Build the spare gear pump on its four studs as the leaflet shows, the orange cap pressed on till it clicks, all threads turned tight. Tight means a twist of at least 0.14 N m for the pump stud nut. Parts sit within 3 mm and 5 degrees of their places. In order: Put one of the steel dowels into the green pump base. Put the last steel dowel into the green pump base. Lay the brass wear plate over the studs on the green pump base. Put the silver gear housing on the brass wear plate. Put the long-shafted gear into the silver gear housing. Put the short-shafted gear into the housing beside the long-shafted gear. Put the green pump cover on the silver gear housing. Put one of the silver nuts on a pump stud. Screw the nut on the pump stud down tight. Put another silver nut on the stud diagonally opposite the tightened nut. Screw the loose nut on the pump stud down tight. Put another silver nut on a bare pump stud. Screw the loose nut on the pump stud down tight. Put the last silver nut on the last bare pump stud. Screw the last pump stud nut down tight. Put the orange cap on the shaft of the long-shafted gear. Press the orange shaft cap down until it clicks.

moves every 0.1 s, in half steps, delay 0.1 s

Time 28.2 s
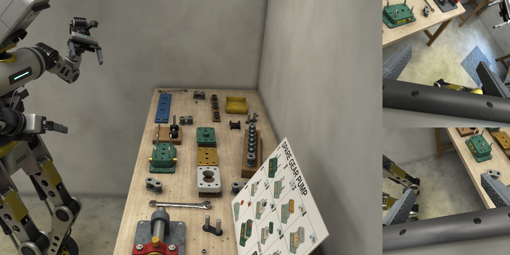C528 R395634496531559575595478478110e312631447 L396619623531547417422463450110e353657689

hold
B504500497
B514500488
B527499476
B540499465
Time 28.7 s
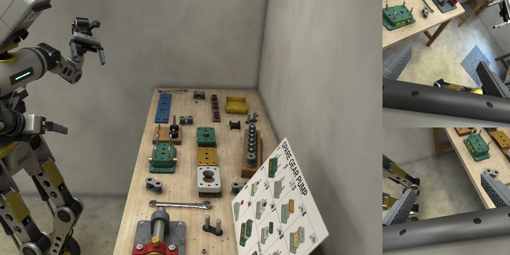C528 R396634494533559574594478475110e313631447 L400619620529547417421463451110e357657688

R502502496 B550498457
B557498451
L502500496 B561497448
B562497447
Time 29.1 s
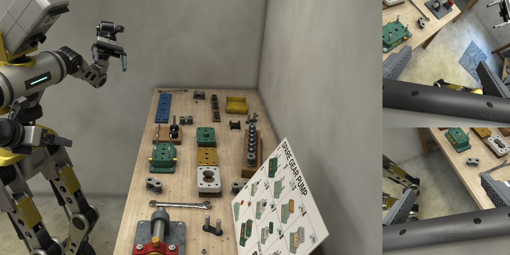C528 R405634476543559569590478463110e315631442 L427619601517547414415463463110e390657676

B559497449
B552498454
B543498462
B532499472
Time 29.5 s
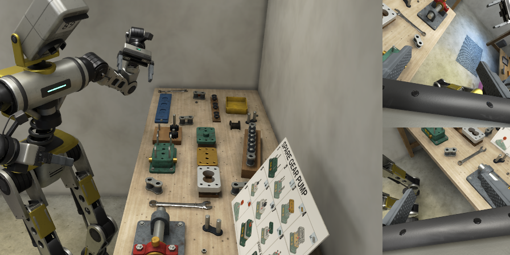C528 R413634455552559562584478450110e319631435 L452619576504547412411463476110e428657655

L498500504 B519499483
R500498504 B506500495
B500500507
B499500518
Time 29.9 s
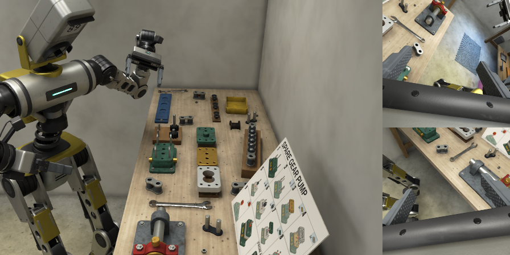C528 R414634450555559560582478447110e320631432 L459619568501547412410463479110e441657645

B501500528
L500500500 B503500538
B504500547
R502500500 B504500555
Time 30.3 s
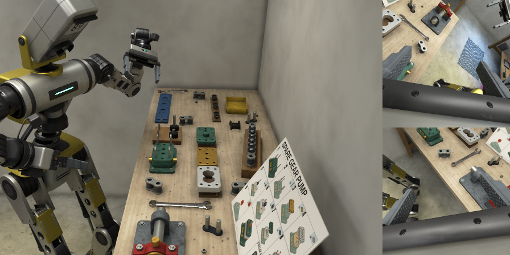C528 R424634454549559565586478455110e329631428 L457619576509547412412463471110e433657650

B504501562
L500500502 B504501568
B504500573
R500500502 B505500577
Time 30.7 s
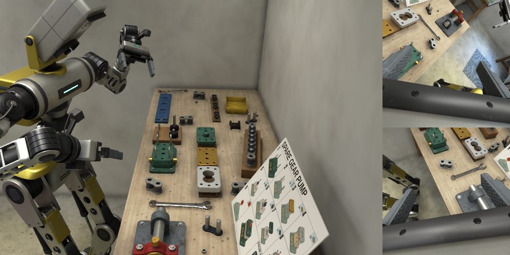C528 R444634465535559573594478472110e355631421 L452619592526547416419463454110e416657659

B505500579
B505500579
B504500578
B504501575
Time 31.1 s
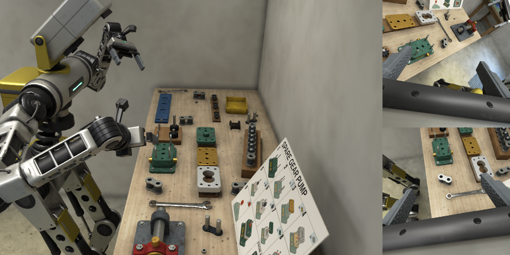C528 R464634483517559579598478496110e388631419 L441619608545547424433463436110e391657664

B504501571
B504500566
B504500560
R500500498 B503500553
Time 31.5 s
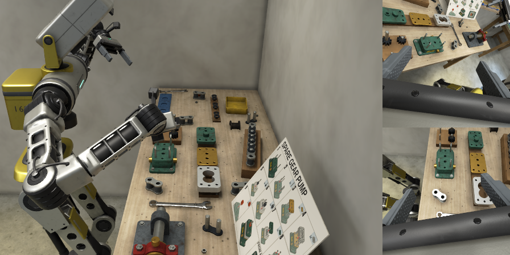C528 R478634503500559581596478516110e417631425 L429619620560547436448463423110e367657664

B503500544
B502500535
R500500498 L502500498 B501500524
B501500514
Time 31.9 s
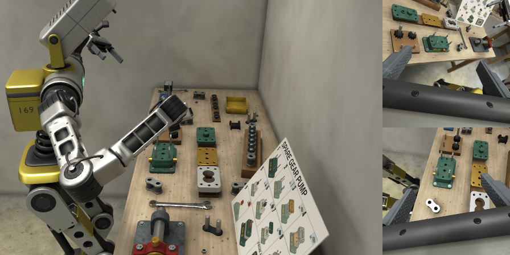C528 R484634516489559580593478528110e436631431 L421619626568547444458463417110e352657662

R498500498
hold
hold
hold
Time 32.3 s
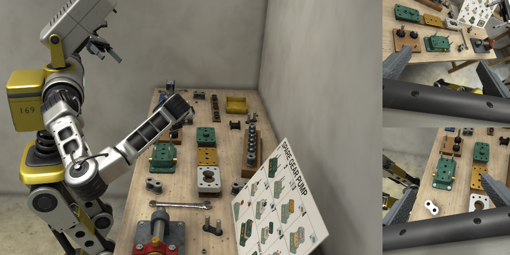C528 R484634517488559580593478529110e438631433 L420619626569547445459463417110e350657661

hold
R496512522498502502460
R490526549496504502460
R485540579492506503460
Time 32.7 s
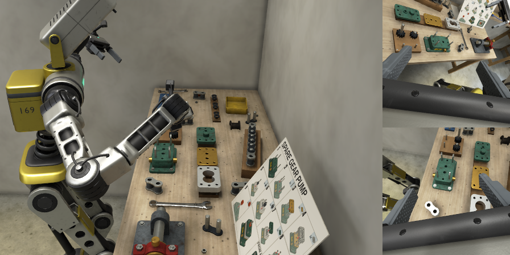C528 R484636520489560580594479529089e439632433 L420619626569547445459463417110e350657661

R481550599490508505460
R480554611487510507462
R480554615485512507500
R478554615483514507500
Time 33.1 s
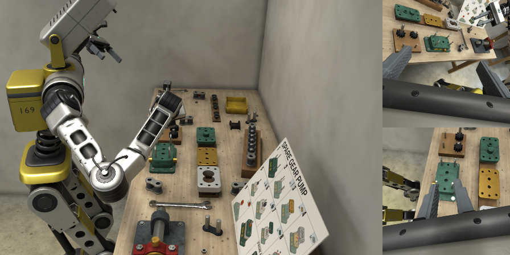C528 R480647542491566575596486524026e449640443 L420619626569547445459463417110e350657661

R478554615483516507500
R478556613483516507500
R478556613483516507500
R480556613483516507500
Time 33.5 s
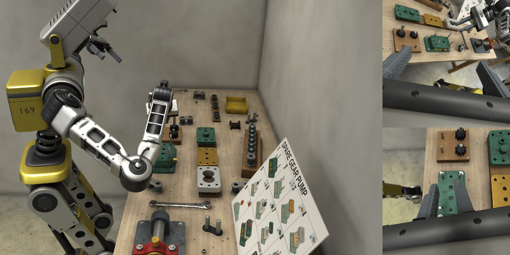C528 R475659567495574567599493515026e464648463 L420619626569547445459463417110e350657661

R480558613483516507500
R480562611484516505500
R481564607486516503500
R484560589490512503500
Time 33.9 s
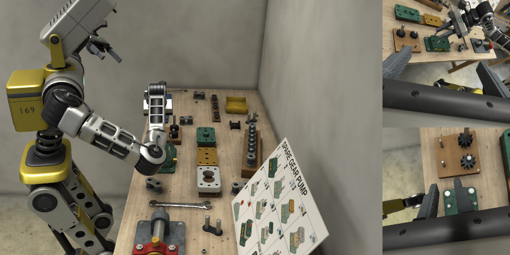C528 R470672591499582558600498504026e471652489 L420619626569547445459463417110e350657661

R490552569494510501500
R494544544496506502500
R498534526496504502500
R501520512
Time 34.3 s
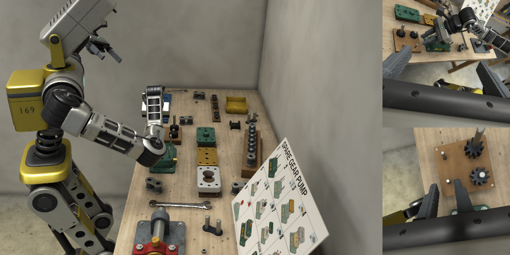C528 R468682605501585553600500499026e469655505 L420619627569547445459463417110e350657661

hold
hold
R500500498
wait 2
R500518504
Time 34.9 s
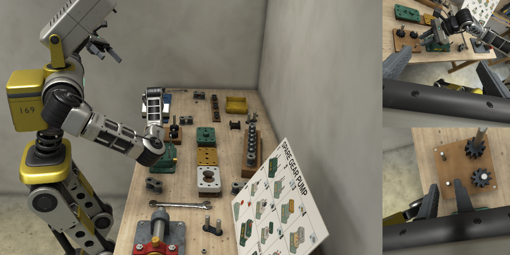C528 R468684606501585553600500498026e469656507 L420619626569547445459463417110e350657661

R501536510
R501540512
R501534510
R499526508
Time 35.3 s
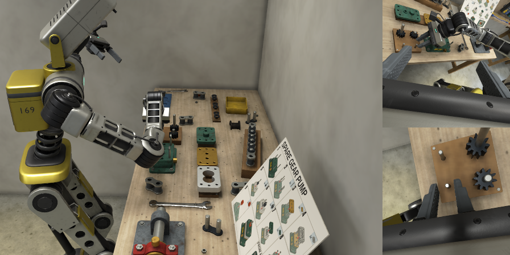C528 R468690607501585553600500498026e467658508 L420619627569547445459463417110e350657661

R499520506
hold
R500502500500502500474
hold
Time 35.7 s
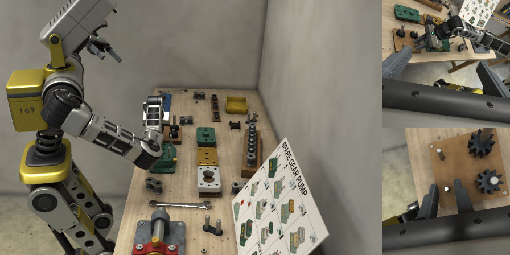C528 R468694608501585553600500498026e466660508 L420619626569547445459463417110e350657661

hold
hold
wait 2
R500486500
R500472500
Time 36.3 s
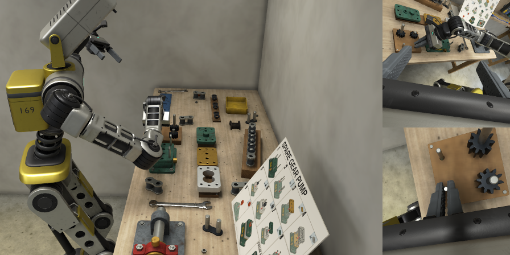C528 R468694608501585553600500497006e466660508 L420619626569547445459463417110e350657661

R500456500
R500444500
R500426496
R501414484
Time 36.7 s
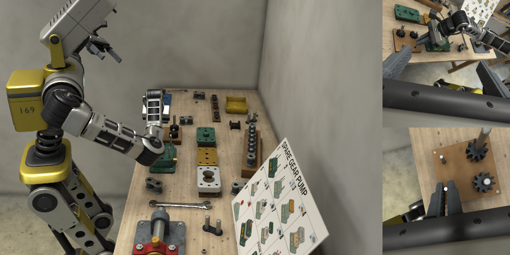C528 R468685608501585553600500497006e468656509 L420619626569547445459463417110e350657661

R506416456e518472477
R512428429
R515448403
R518468383500498500500
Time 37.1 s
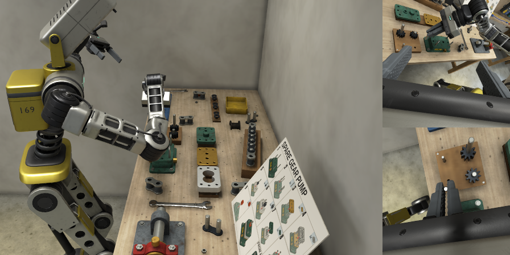C528 R470667599502585553600500497006e472650504 L420619627569547445459463417110e350657661

R519492373
R519512373
R516536381
R515554393
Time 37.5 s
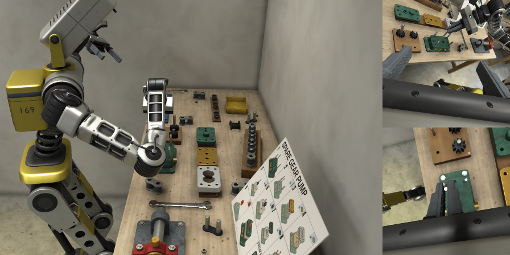C528 R473664573502585553600500498006e470649479 L420619626569547445459463417110e350657661

R511564423
R506562454
R504550478
R503536490
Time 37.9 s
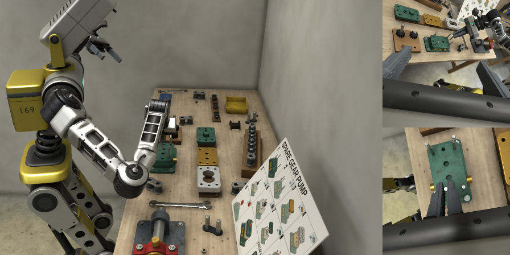C528 R476676556501585553600500498006e459652460 L420619626569547445459463417110e350657661

R500520496
hold
hold
hold
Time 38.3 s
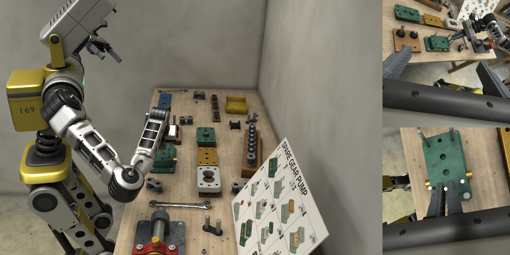C528 R476681555501585553600500498006e457653458 L420619626569547445459463417110e350657661

R500500502500502500500
R502504502
R500508502
R500510500
R500510500
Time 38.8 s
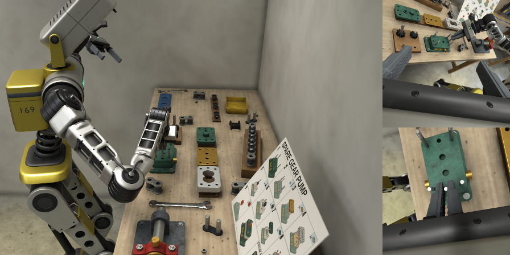C528 R476682555502585553600500497006e457653458 L420619626569547445459463417110e350657661

R500510500
R500510500
R500510500
R502512500
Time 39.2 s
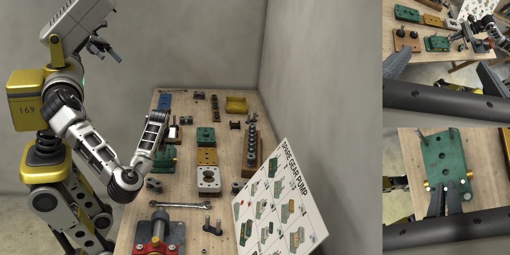C528 R476684555502585553600500497006e456654458 L420619626569547445459463417110e350657661

R502516500
R500500500
R500498500
hold
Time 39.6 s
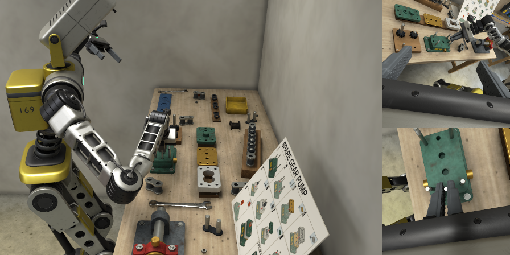C528 R476684555502585553600500497006e456654458 L420619626569547445459463417110e350657661

hold
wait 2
R500508500
R500518498
R500526498
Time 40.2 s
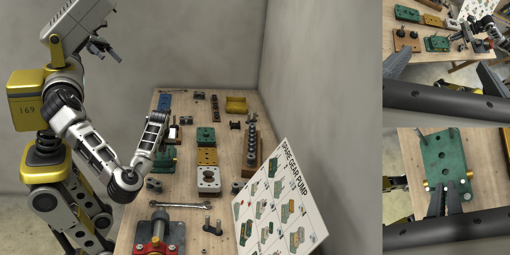C528 R476684555502585553600500497006e456654458 L420619626569547445459463417110e350657661

R500534498
R500538496
R500544496
R498542496
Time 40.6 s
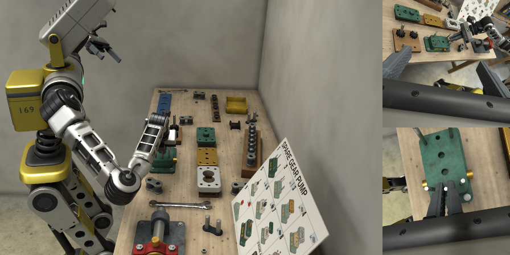C528 R476686555502584555600499497006e455654457 L420619626569547445459463417110e350657661

R498540496494502503500
hold
hold
hold
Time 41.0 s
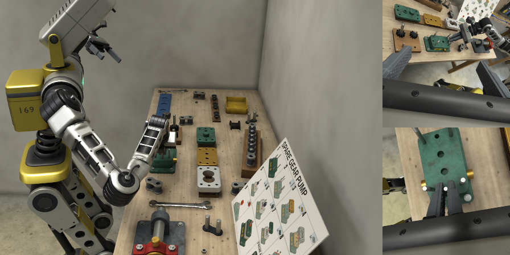C528 R476687555503583556600499497006e454655457 L420619626569547445459463417110e350657661

R498526496
R498516496
R500508498
R500500498
hold
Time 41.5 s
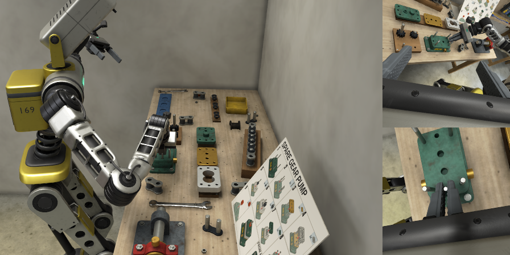C528 R476687555502584554600500497006e455655457 L420619627569547445459463417110e350657661

R500498498498500500510
R500498498498500500508
hold
hold
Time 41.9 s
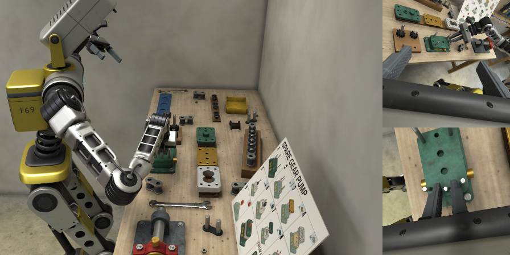C528 R476687555502585553600500497014e455655458 L420619626569547445459463417110e350657661

hold
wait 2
R498490496
R499476492
R501464490
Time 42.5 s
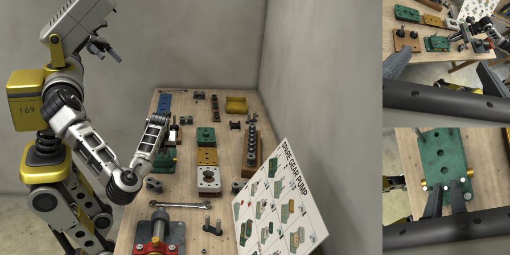C528 R476686554502585553600500497014e455654457 L420619626569547445459463417110e350657661

R501458490
R499456494
R498460504500500500512
R495468534502500500500
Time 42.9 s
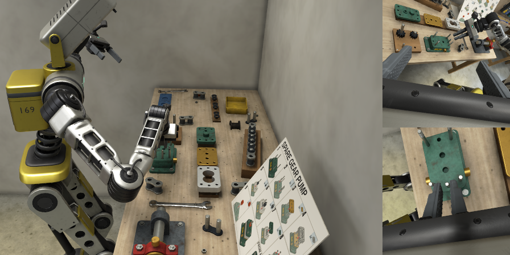C528 R476678552502585553600500496014e457651456 L420619626569547445459463417110e350657661

R490476563
R488486591504500500500
R488494609504500500500
R488502617506500501500
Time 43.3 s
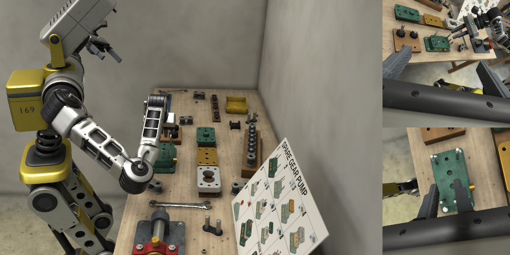C528 R474672565502584554600500496026e464652469 L420619626569547445459463417110e350657661

R486508619506498499500
R486512617506498499500
R488516617506500499500
R488522613506500501500
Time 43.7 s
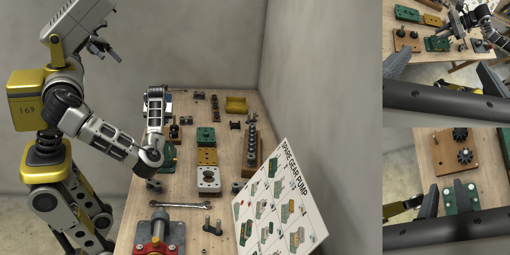C528 R471673591501582557600500498026e469655492 L420619626569547445459463417110e350657661

R489528607506500501500
R492530590
R494530568504500498500
R498528544
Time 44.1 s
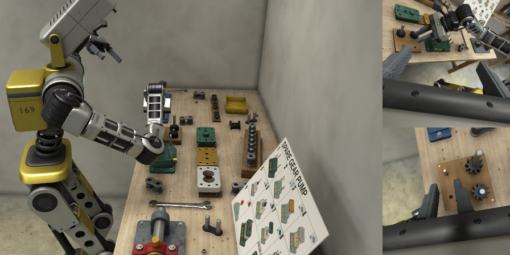C528 R469679614501580560600501498026e467656512 L420619627569547445459463417110e350657661

R500526526
hold
R500506502
hold
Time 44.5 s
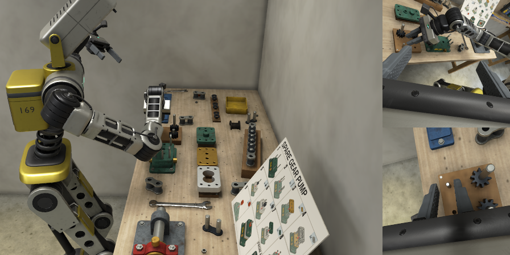C528 R469684620501580561600500498026e465658517 L420619627569547445459463417110e350657661

hold
R501516506502500500500
R501534512
R499540514
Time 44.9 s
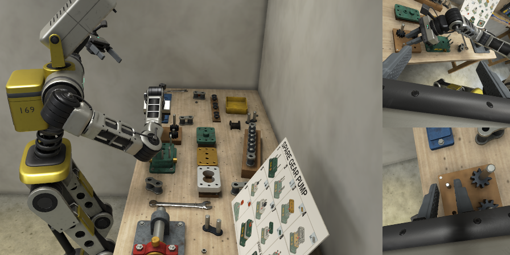C528 R469685621501579561600500498026e465658517 L420619626569547445459463417110e350657661

R499534512
R499524508
R499518506
R500510504
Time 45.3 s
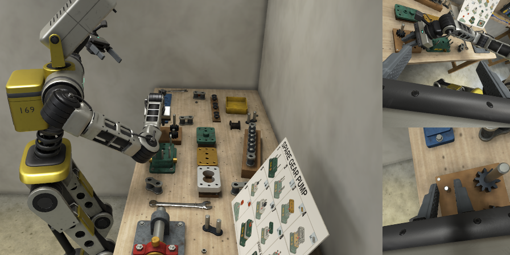C528 R469692623501579561600500498026e462660518 L420619626569547445459463417110e350657661

R500504500500500500474
R500500500
hold
hold
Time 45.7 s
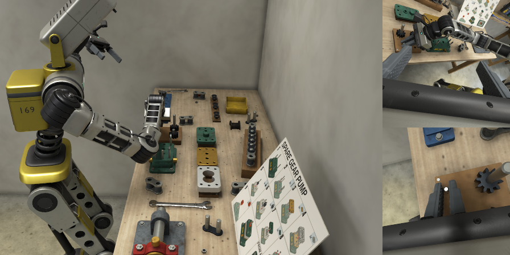C528 R469694624501579562600500498007e462661519 L420619626569547445459463417110e350657661

hold
hold
R500488500
R500474500
R500460500
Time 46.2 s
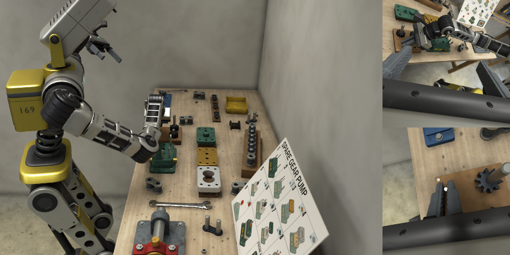C528 R469693624501579561600500498006e462661519 L420619626569547445459463417110e350657661

R500450500
R500442498
R501440492
R507444468
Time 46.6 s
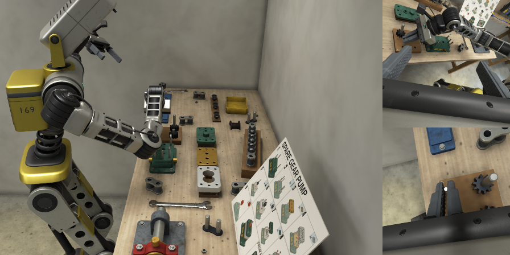C528 R469682624501579562600500498006e465656520 L420619626569547445459463417110e350657661

R513456441
R518472413e513508425
R521486393
R522502383
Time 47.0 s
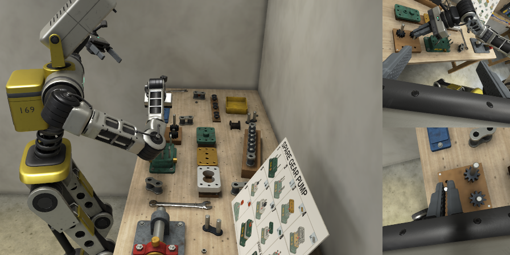C528 R471672612502579562600500498006e469655510 L420619627569547445459463417110e350657661

R522516385
R516528405
R512534431
R508534459
